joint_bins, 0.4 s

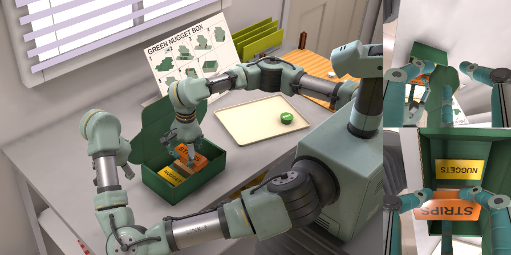R joints 85 -2 -86 73 122 -114 140, 508 87 119, -1 -1 -100, 88 -47 0, 53, tips 0 -33 146, 27 13 145, -35 20 147. L joints 58 52 -27 100 131 -132 -38, 524 324 219, 24 -34 -91, 56 82 -16, 45, tips 0 30 146, 27 -15 147, -26 -15 147. Torso joints 412. Base. Camera -323 890 1164, 55 -55 -63, -70 -71 0

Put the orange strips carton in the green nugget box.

127 114 129 102 125 130 117 68 128 128 128 128 129 128 128 128 128 129 128 127 129 128 128 129 80 128 128 128 128 128 128 128 128 128 128 128 128 128
